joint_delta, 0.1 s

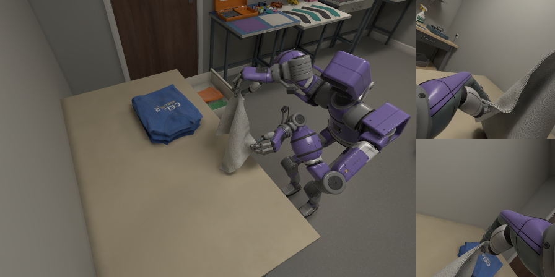R joints 161 3 -80 53 40 -109 67, 666 -96 1183, 35 -32 -88, 67 -57 47, 0, tips 10 40 125, 19 49 125, 4 53 126, -13 47 122. L joints 101 13 -61 119 -12 -108 133, 611 -16 957, 83 -44 -35, -51 -85 -12, 0, tips 15 -41 124, 20 -54 126, 4 -53 125, -12 -47 121. Torso joints 220. Base. Camera 1105 468 1697, -34 -60 -73, -88 48 2

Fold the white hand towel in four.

R490542517570519494500501t507525489i500486494m501491496r500500500 L516546528531570512429500t502481492i500513495m501505498r500500500 B500500500
